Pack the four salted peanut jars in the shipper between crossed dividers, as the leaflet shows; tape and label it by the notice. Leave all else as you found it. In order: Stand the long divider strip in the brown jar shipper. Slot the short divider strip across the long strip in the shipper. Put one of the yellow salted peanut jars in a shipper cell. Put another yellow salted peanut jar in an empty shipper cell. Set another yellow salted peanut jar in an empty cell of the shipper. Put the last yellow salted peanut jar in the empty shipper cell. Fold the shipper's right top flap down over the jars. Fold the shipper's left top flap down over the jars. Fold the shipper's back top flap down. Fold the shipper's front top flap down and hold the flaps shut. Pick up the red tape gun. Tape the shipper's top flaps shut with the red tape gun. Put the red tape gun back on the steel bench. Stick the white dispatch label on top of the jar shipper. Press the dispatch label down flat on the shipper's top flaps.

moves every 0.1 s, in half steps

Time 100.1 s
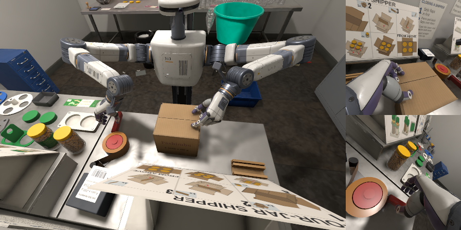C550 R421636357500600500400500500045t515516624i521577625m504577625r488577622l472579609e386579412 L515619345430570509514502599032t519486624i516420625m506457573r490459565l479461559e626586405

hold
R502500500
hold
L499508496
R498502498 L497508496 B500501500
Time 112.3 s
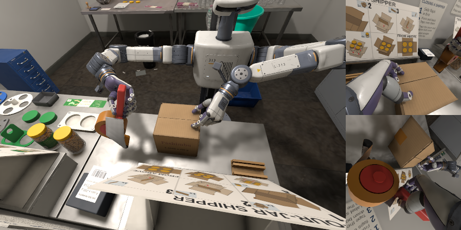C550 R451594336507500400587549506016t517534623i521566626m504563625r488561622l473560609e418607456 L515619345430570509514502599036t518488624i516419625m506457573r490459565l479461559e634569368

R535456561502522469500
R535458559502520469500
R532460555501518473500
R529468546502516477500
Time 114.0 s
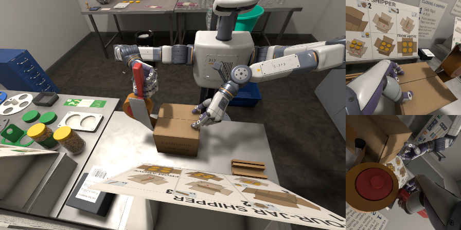C550 R469588349483500401598514484016t514532623i520563625m504563625r487562622l473561609e419612467 L515619345430570509514502599036t518488624i516418625m506457573r490459565l479461559e634569368

R512502498492514469500
R512500498490514469500t496529488i500483493m500494498l500498499
R512500498490514469500t499530487m500495498
R512500500490514469500t500532487i500487495m500496499l500496499
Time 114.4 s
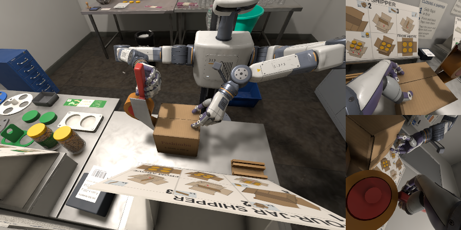C550 R471589349473498404596492474016t509528624i520558624m504561624r488563622l472564609e419613468 L515619345430571509514502599036t518488624i516418625m506457573r490459565l479461559e634569368

R512498500492514469500t502533487i500489496m500497499r501495499
R508492499494510479500t504533487i500492497l499495499
R504486499t507534487l498494499
R502482500t509535487i500495498m500499500r500494498
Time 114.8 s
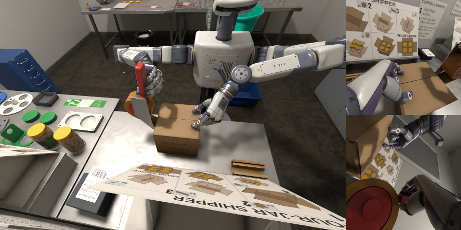C550 R472588349467498406592479468017t506526624i520555623m504561624r488564622l473566610e418612466 L515619345430571509514502599036t518488624i516418625m506457573r490459565l479461559e634569368

R500474500499500496500t510535487l497493499
R500470500t511536486l496493499
R500468500i500496498r499495498
R500466500t512536486
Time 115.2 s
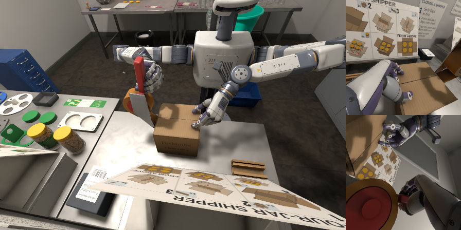C550 R472583349468498405593479469017t507526624i521555623m504561624r488564622l473566610e418611465 L515619345430571509514502599036t518488624i516418625m506457573r490459565l479461559e634569368

R500466500r500496499l496493499
R502468500t513536486r500496499l495493499
R502472500501500496500t513536486i500496499
R504472499503500506500t514537486l494493499
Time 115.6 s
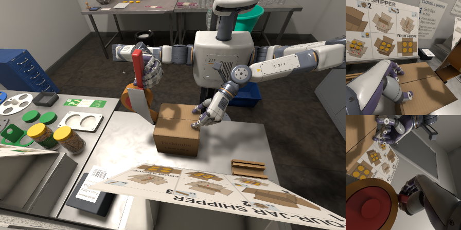C550 R472578348468498405593479469017t508526624i521555623m504561624r488565622l473566610e418610462 L515619345430571509514502599036t518488624i516418625m506457573r490459565l479461559e634569368

R508476499507498515500t514537485
R516482499508496523500t514537485l494494499
R522488498509494525500l494496500e503476481
R522490498509492527500t513537484e503472481
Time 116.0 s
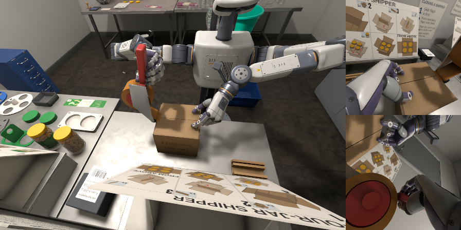C550 R475574348471497404596496471017t512528624i521558624m504562625r488564622l472564610e418606459 L515619345430571509514502599036t518488624i516418625m506457573r490459565l479461559e634569368

R522492496509492525500i499492497
R514496497507496515500m500496499l496497499 Lt497502500
R506500497503498506500t510534485i499489496m500496498l498497499
Rl499497499
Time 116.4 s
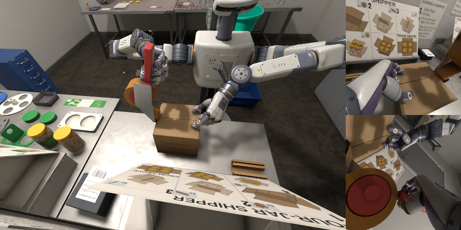C550 R478573348474498403596511474017t514530624i521560624m504563625r488564622l470564610e418603456 L515619345430570509514502599036t518488624i516418625m506457573r490459565l479461559e634569368

hold
Rl500496499
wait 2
R516500497499498508500
R528500497499496516500l501495499
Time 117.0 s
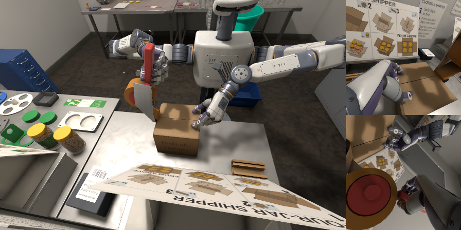C550 R478573348475497403596513475017t514530624i521560624m504563624r488564622l471563609e418602455 L515619345430571509514502599036t517488624i516418625m506457573r490459565l479461559e634569368

R536500496500496520500
R538500495500498522500
R553504492501498528500
R571510489502498534500e517442448 L504504497
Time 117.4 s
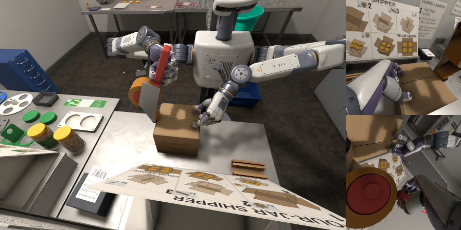C550 R485573347478494403593527477017t515530624i521560624m504563624r488564622l472563609e420596449 L515619345430571509514502599036t517488624i516418625m506457573r490459565l479461559e634569368

R583516487504498536500 L528490495
R585520487504500536500 L559472489
R583520489504500532500 L585454485t499502500i500498500m500500501r500501501l500500501e583486542
R577518490505498526500t509533485m500496499l501495499 L595446485t500501500e593488552
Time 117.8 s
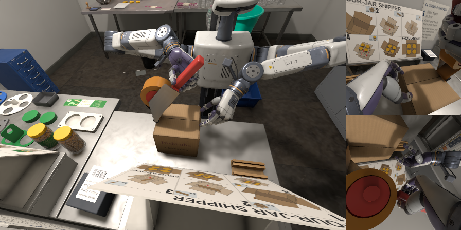C550 R503577344481491402582554479017t515530624i521560624m504563624r488564622l472563609e426583436 L525614343430571509514501599038t515490624i515417625m506457573r490460565l479461559e644567373

R570518491504500522500 L599444486i500499500m500500501e596498556
R563520490504500520500 L599446486e593512554
R563522489503500518500 L599448484e589524551
R563522490503500518500 L601450484e582532548
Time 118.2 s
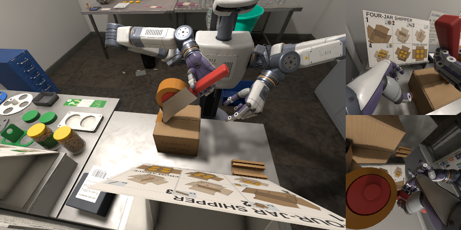C550 R517581342482491402572567481017t515530624i521561624m504563625r488564622l472563609e435571424 L546603340430571509514502599039t515491624i515416625m506457574r490460566l479461559e663569384

R563522490503500518500 L601450484e576538547
R563524490503500518500 L603450485e567540547
R561524491501500518500 L603450485e559542544
R559524491501500516500 L601448486e550540540
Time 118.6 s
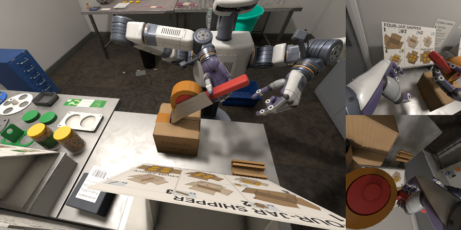C550 R530586341483491402561577482017t515530624i521561624m504563625r488564622l472563609e448563414 L567592337430571509514502599040t515491624i515416625m506457574r490460566l479461559e677577394

R557524492503500516500t509533485l502496499 L601450484e541534537
R555524492503500516500 L601448484
R553524492503500516500e567474467 L597446484
R553526492503500516500e568478469 L581446487502500500500
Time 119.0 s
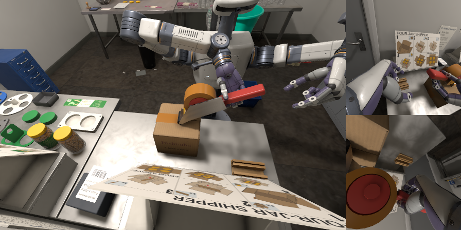C550 R540590339484491402551584484017t515530624i521561624m504563625r488564622l473563609e462557406 L585583334430571509514502599040t515491624i515416625m506457574r490460566l479461559e685584401

R553524492503500514500l501497499e566482472 L510464498
R552524493502500512500 L437486510
R548522493502500512500 L399502514502500498500
R544520494502498510500 L411510512
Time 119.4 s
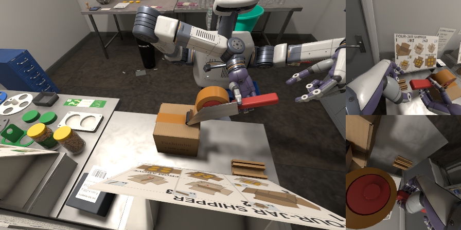C550 R552596337485491402540591486017t515530624i521561624m504563625r488564622l473564609e476554400 L581577335430571510514500599040t515491624i515416625m506457574r490460566l479461559e681579398

R538512495 L462522505e488486492
R532504496 L510536500
R526498497 L536540496500500502500
R522498496 L534542496t500494500i500506500
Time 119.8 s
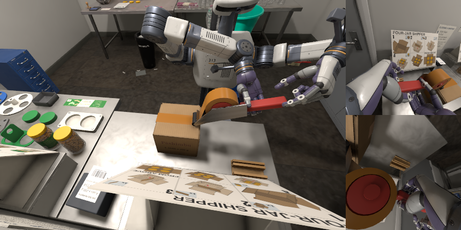C550 R559597337486491401537592486017t515530624i521561624m504563625r488564622l473564609e483553397 L579583335430571510514500599040t515491624i515416625m506457574r490460566l479461559e681580398

L522534496t500488500i500512500
L510524498t500488500i500512500
L504512499t500490500i500510500
Lt500498500i500505500
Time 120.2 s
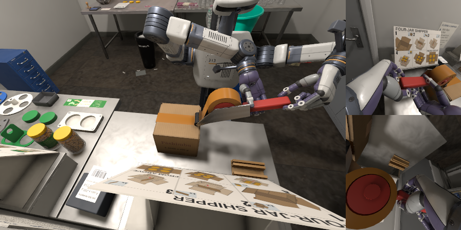C550 R560597336486491401537592486017t515530624i521561624m504563625r488564622l473564609e484553397 L582588335430571510514500599020t515478624i515429625m506457574r490460566l479461559e684584399

R500502500 Lt500498500i500503500
Lt500494499i500508498m500500499r500500499
R500500500 Lt501481495i502520494m500500497r500500497l500500498
Lt503472490i504529489m500500497l501500497
Lt502475492i504525491m500500497r500500497
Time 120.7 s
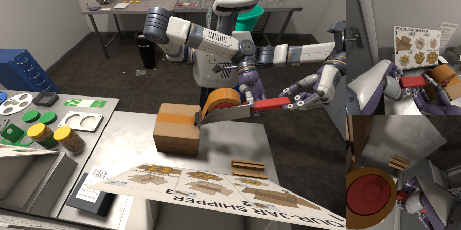C550 R560597336487491401537592487017t515530624i521561624m504563625r488564622l473564609e484553397 L582589335430571510514500599016t515476624i515433625m506457571r490460564l479461558e684584399

R502498500500500500500 L502498500t502477493i504524492m500500497r500500497l501499497
R504496501505500507500e514488510 L508498501t502479494i504522493m500500497r500500497
R506494501508500513500 L512500500498502500500t501482495i503519494m500500497r500500497l500500498
R509492502511500516500 L514500499t501485497i502516496m500500497r500500497l500500498
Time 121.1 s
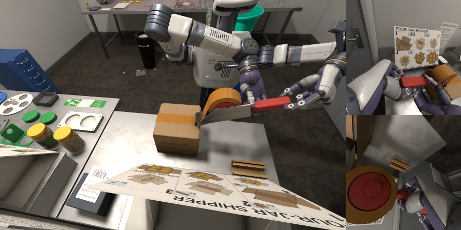C550 R561597336487494401532594490017t516531624i521562625m504564625r488564622l473564609e487551398 L583589335430571510515500599016t515476624i515433625m506456568r491460560l479460555e685585399

R511490504514498520500 L517500503t501487497i502514496m500500497l500500498
R516486507516492523500t506530486i499484494m500493497l501498500 L522500510500496500500t500488497i502512497m500500497r499499498l500499498
R520486511516490523500 L529502515500494500500t500489498i501510498m500499498
R524490510514490520500t504527488i499479493m500491497r500496499 L533504514500494500500t500490498m500499498l500499499
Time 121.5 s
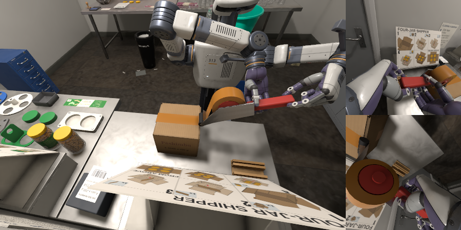C550 R565596338492503400517599502015t520537622i521568626m504566626r487564622l473563609e491550399 L587588337430570509513501599018t516477624i516433625m506456564r490460557l479459552e687587402

R523500504508492513500t502524490i499476492m501490496l501498499 L530514509502496500500t500488498r500499499l500499499
R516514499503496506500 L523526502t499489498m500499499
R508524499t500522490i500474491r500496499 L512534500t498491498i501508498r500498499
R500526500 L506536499t498492498i501507498
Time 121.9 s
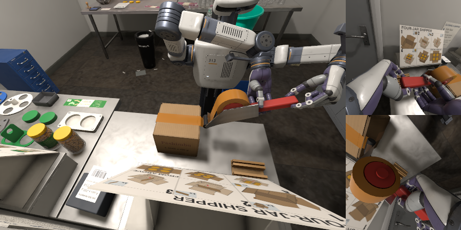C550 R569598338495507400510599506015t520538622i519569626m504566626r487563622l474562608e495551397 L591591338429570508511501599018t516477625i515433625m506455563r490459557l478458551e690591405

R498520500t499522490i501474491m500489495r501496499 L504528499t498493499i501506499m500500501
L502518500t498491498i501507499
Rt498521490r501495499l501500500 Lt498487497i501510497
R498494500 Lt498488497i501510497
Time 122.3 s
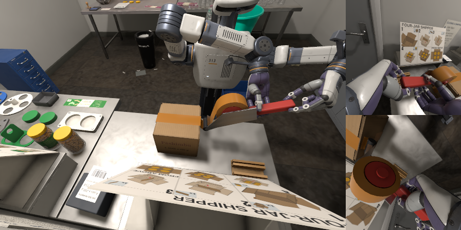C550 R569602338495507400511599506015t520538622i519569626m503566626r487563622l474562608e496552396 L591596337429570508511501599018t516477624i516433625m506455563r490458556l478458551e690593406

Lt498490498i501509498
R498496500t497521491r500494498l500499500 Lt498488497i501511497m500500499
Lt499485496i502514496
R498494500 L502502502
R492486503500498500500t496521491l500499500 L497494507500496500500
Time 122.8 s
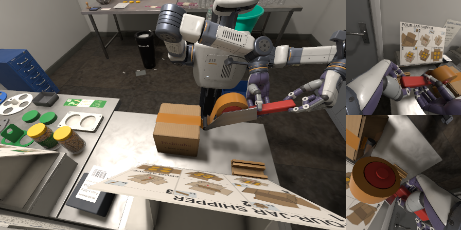C550 R569602338495507400511599506015t519537622i519568626m503565625r487562622l474562609e496552396 L591596338429570508511500599018t516476624i516433625m506455563r490458556l478458551e690593406

R487478508500494500500 L492486512500494500500t499484496i502516496e499486504
R481480508t495521491r501494498 L486486513t499483496
R481488506 L483494509
R484496503 L486502503t498484496
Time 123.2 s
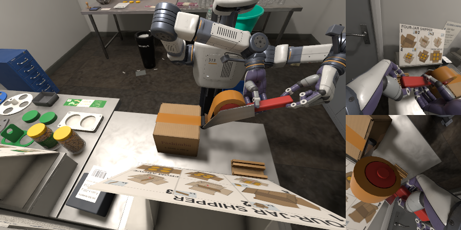C550 R566600340498507400511599507015t519537622i519568626m503565625r487562622l473562609e491551397 L588593340429570505509501600018t516476624i516433625m506455563r490458556l478458551e690590406

R486498501t494521490m502489495l500499500 L490508500t498486497i501515496
R486504501 L490516502
R488512500 L491524504t498487497i501513497
R490518500t493520491i501473490l500498500 L494530503i501512497
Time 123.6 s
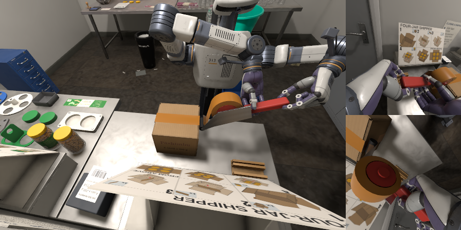C550 R564603340498507400511599507015t518537622i519568626m504565625r487562622l473561609e490552397 L587595340429570506509501600018t515477624i516433625m506455563r490458556l478458551e689590405

R492520499 L496532501t499488497
R490520500 L494534501t499489497i501511497
R490522502t492520491l500498500e502502500 L494532503
R490520500 L494532503
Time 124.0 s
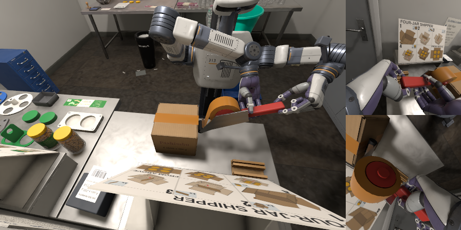C550 R564608340498507400511599507015t518537622i519568626m504565625r487562622l473561609e490553396 L586601340429570506509501600018t515477624i515433625m506455563r490458556l478458551e690592405

R490518500 L494528503t499485497i502514497
R492510499t491520491m501488495 L496520501t499483496i502516495
L498512500t499482496i502517495
Lt499484496
Rt490520491l501498499 Li502516496
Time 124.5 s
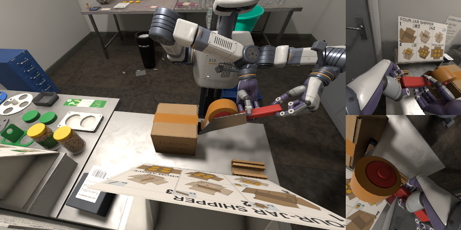C550 R563611340498507400511599507015t518537622i519568626m504565625r487562622l473560609e490554395 L585603340429570506509501600018t516476624i516433625m506455563r490458556l478458551e690593405

Lt499485496i502515496
hold
Lt499486497i502514496
R504488501498498500500 L507500505502498498500
R520480507499496496500 L523488512501496496500
R530466507498496488500 L529466513500496490500
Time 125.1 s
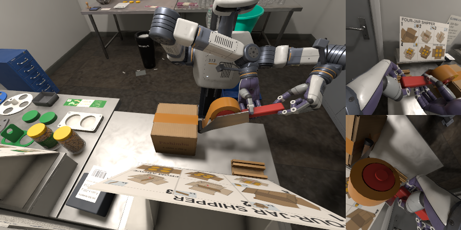C550 R565608341499506400513599506015t516535623i520566626m505564625r487562622l473561609e490554395 L588602341430572505507500600018t516477624i516433625m506455563r490458556l478458551e690594406

R529454503498498480500 L523442506499498484500t499484496i501515496e490464502
R520442496499500472500t491523490i501477491m500490496l501498500 L508422497498500480500
R507432495500500467500 L493410495500502478500
R501420494498502466500 L482398493500504476500t499492498i501508498
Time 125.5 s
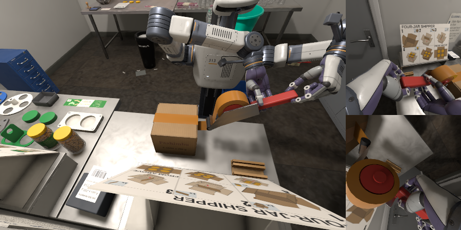C550 R569597340500506400533594506016t516534623i523565626m504564625r487562622l474561609e487554396 L590586340441581504507500600018t516476624i515433625m506455562r490458556l478458551e687584404

R495412493498504466500i498479492m500491496r501495498e465492521 L476388490498506476500t500501500i501500500e435406469
R490418492497504470500 L470398491498506478500t500502500i501498500e433412476
R485434495498504476500 L466420494499504482500t500504500i501496500e440430481
R481450495498504480500 L467438496497504486500t500510500i500489500m500501503r500501502l500501501e446444483
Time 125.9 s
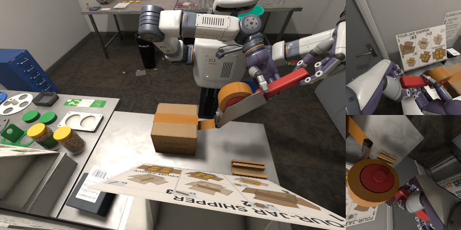C550 R567581339498504400552585502016t516534623i521566626m504563625r487561621l474559609e479553400 L584567339454588505510499599023t516480624i516429625m506455563r490458556l478458551e674567399

R479456498497504482500 L468444494498504488500t499514500i499485500m500501506r500503503l500501504e449450487
R484468499497504486500 L487442496499502492500t499509500i499489500m500500506r500501506l500501503
R492482501t491525489i499478491r501497499l499500500 L520438496m500500506r500501504l501501505
R486482503499500494500 L558446494t500491500i500511500m500501506r500500506l501501505
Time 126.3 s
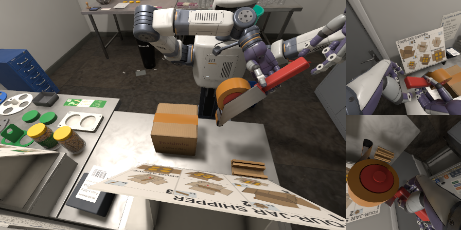C550 R563576338496503400560580500016t516534623i521566626m504563625r488561621l473559609e474553402 L584555338458591505512500599040t515491624i515416625m506456571r490460562l479460556e666559397

R464468503497502484500 L590466490t500492500
R436448504495504474500 L589490488498506498500i500505500e533524514
R416438505496504468500 L567512490495516497500t500497500i500503500
R402442510496504468500 L529526493495524495500t500497500
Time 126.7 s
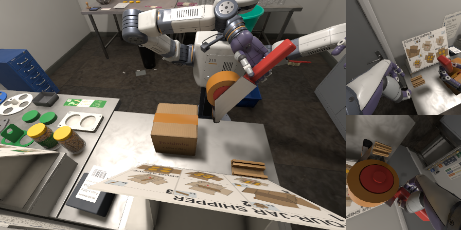C550 R550565339494501400574567497016t516534623i520565625m504563625r488561621l473559609e461557406 L601554336459591506519501598026t515482624i515426626m506457574r490460566l479461559e671563399

R392456510497504474500e405542550 L489532496493530493500t500497500
R386474511496502480500e407548558 L461534499493534493500i500503500
R381486514497502486500e410556561 L451534501491534494500t501492499i501509498m500500499r500500499l500500499
R381494516498502490500e418562564 L452534503491534494500t500498500i500503500m500500501r500500501l500501500
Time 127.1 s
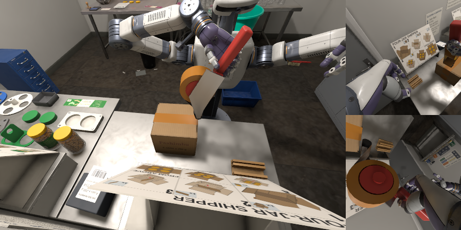C550 R526561342493500400583556494016t516533623i520565625m504563625r488561621l473559609e442567417 L593561335466593510541505591017t515477624i516433625m506457573r490460565l479461559e672567396

R383496515499500492500e426566564 L454534502491534494500i500497500r500500501l500500501
R383496515499500492500e435568567 L453534500491534494500
R382494513500500490500e443568567 L451534501493534493500
R382496513500502490500e453564567 L452534503493534493500i499499500
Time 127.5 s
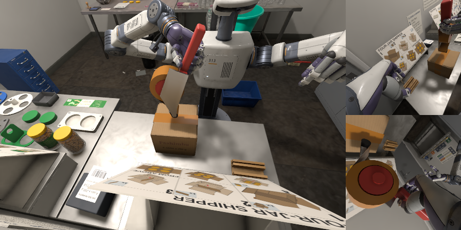C550 R502560344493500400587549494016t516533623i520565625m504563624r488561621l473559609e427581431 L584568336473596512562508578021t515478624i516428625m506457575r490460566l479461560e669569390

R382494513498502490500i500478492r500498500l500501500e462560568 L454534502493534495500
R383496515499502492500 L454534502491536496500
R385496515499500492500 L453534500491534494500
R387508504499498496500i499479492r500496499l500499500 L451534501491534494500
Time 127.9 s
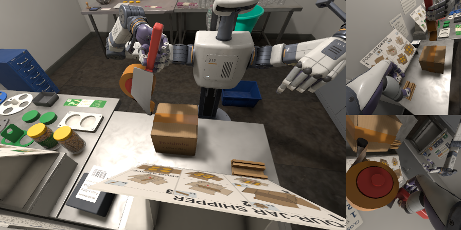C550 R481560347493499400590544493016t515533624i521564625m504563625r488562622l473561609e420594445 L576574336480597512578509562021t515478624i515428625m506457575r490460566l479461560e664570384

R392528489500492502500 L452532503493534493500
R407552470500488512500 L454534502493534493500e468504471
R426572452500482520500 L453534500491534496500e467504474
R441584444501480526500 L453534500491534496500
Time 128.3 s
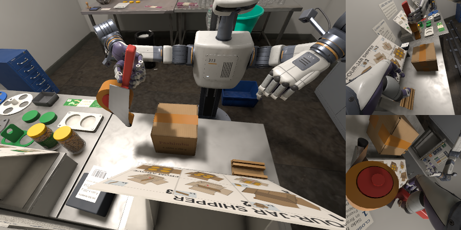C550 R462569342501499400587549500016t515533624i521564625m504563625r487561622l473560609e419602450 L566581336487599510591508541021t515478624i515428625m506457575r490460566l479461560e658571378

R446586441501480528500 L456534502493534493500
R448588440499480529500 L454534502493534493500
R446588441499478529500 L454534502491534494500
R445588441501478528500e505500460 L454534502491534494500
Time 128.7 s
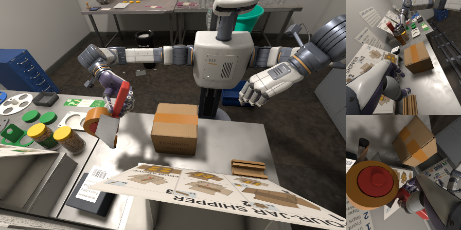C550 R451588329516501401576564513016t515533624i521564625m504563624r487561622l473560609e419605445 L557588336494600506598505517021t515478624i515428625m506457575r490460566l479461560e649574371

R446586441501478528500e507496452 L454534502491534494500
R451580444499480527500 L456534504493532495500
R456570451498482525500 L460530503493530495500
R469550465499488518500 L470522503495522497500
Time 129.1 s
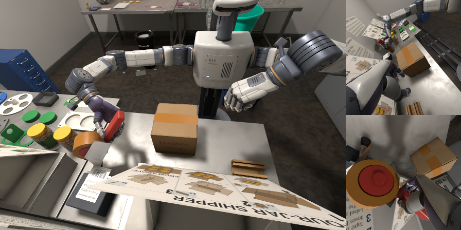C550 R441607317531505405560577524016t515533624i521565625m504563625r487561622l473560609e420605435 L547596336499600501600501492021t515478624i515428625m506457575r490460566l479461560e640576366

R485524482500494510500 L484510501498512498500
R497504494
hold
L502500502
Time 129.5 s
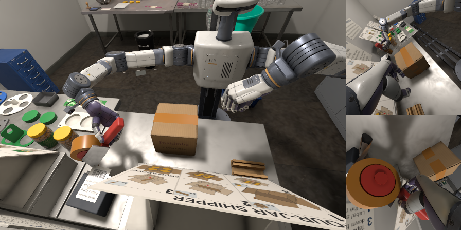C550 R439608315532506406558578525016t515533624i521565625m504563625r487561622l473560609e421605432 L546597336500600501599500489021t515478624i515428625m506457575r490460566l479461560e637577365

R500498500
hold
hold
hold
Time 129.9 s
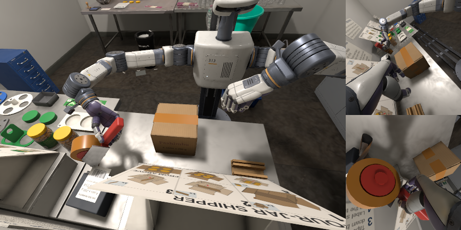C550 R439609316532506406558578525016t515533624i521565625m504563625r487561622l473560609e421605432 L546597336500600501599500489021t515478624i515428625m506457575r490460566l479461560e637577365

R502496500
R504496501
hold
hold
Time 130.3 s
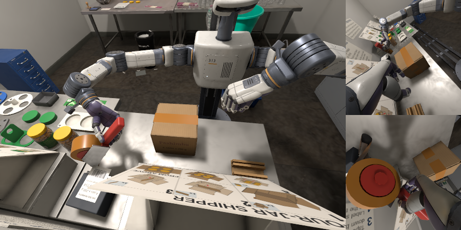C550 R440608316532506406558578525016t515533624i521564625m504563625r487561622l473560609e421605433 L546597336500600501599500489021t515478624i515428625m506457575r490460566l479461560e637577365

Rt493526489m501493497r501495498
hold
R500500502499498504500
R503506508501488508500
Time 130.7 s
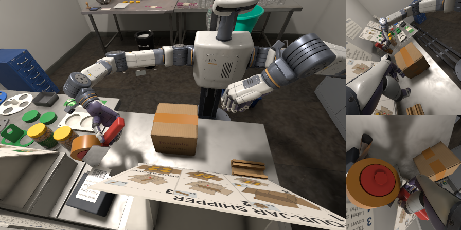C550 R440609316533506406557578525016t515533624i521565625m504563625r488561622l473560609e421605433 L546597336500600501599500489021t515478624i515428625m506457575r490460566l479461560e637577365

R506512513502478512500
R509520517503472516500
R509524519503468518500
R510524521504466520500
